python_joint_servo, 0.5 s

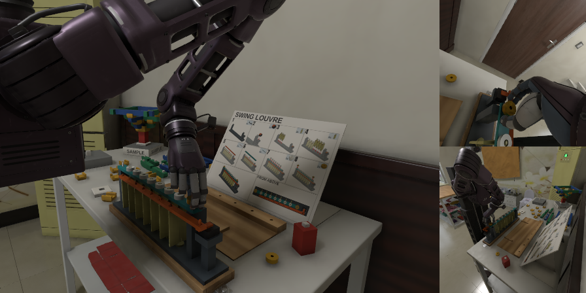R joints 124 16 -136 138 113 -75 -152, 279 -146 930, 0 0 -100, -38 -92 0, 30, tips 13 18 105, 20 61 106, 5 60 105, -8 34 55, -18 33 50. Torso joints 636. Base. Camera -4 -521 1143, 66 71 -23, 74 -67 2
arm.servo_j([2.159, 0.285, -2.377, 2.410, 1.975, -1.304, -2.651])
arm.gripper.move(0.030)
arm.move_thumb(0.013, 0.018, 0.105)
arm.move_index(0.020, 0.061, 0.106)
arm.move_middle(0.005, 0.060, 0.105)
arm.move_ring(-0.008, 0.034, 0.055)
arm.move_little(-0.018, 0.033, 0.050)
torso.move(0.636)
base.move(0.000, 0.000, 0.000)

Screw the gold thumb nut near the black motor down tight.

arm.servo_j([2.152, 0.300, -2.378, 2.376, 2.021, -1.310, -2.636])
arm.gripper.move(0.015)
arm.move_thumb(0.013, 0.026, 0.105)
arm.move_index(0.020, 0.050, 0.105)
arm.move_middle(0.005, 0.053, 0.105)
